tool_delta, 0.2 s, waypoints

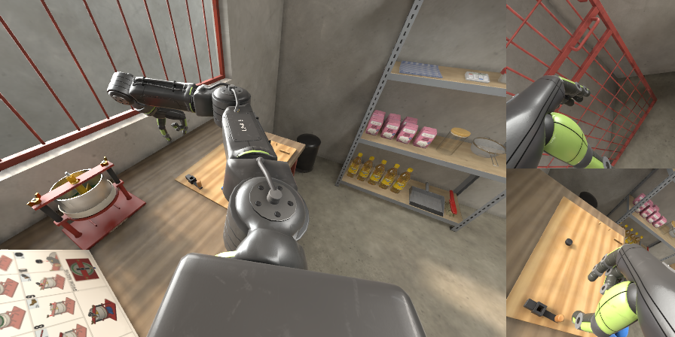R -283 369 597, -1 100 0, 65 0 76, 29, tips 16 16 124, 15 78 126, 7 43 74, -10 40 66, -22 39 59. L -400 225 -371, -1 100 0, 100 1 3, 96, tips 15 12 123, 21 -106 124, 4 -106 125, -13 -107 122, -28 -104 102. Base. Head -81 42. Camera 640, 0 67 74, 100 0 0

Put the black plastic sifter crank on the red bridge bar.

R499501500500500500499t500500500i500500500m500500500r500500500l500500500 L500501500500500500500m500500500 B502502486 E501500
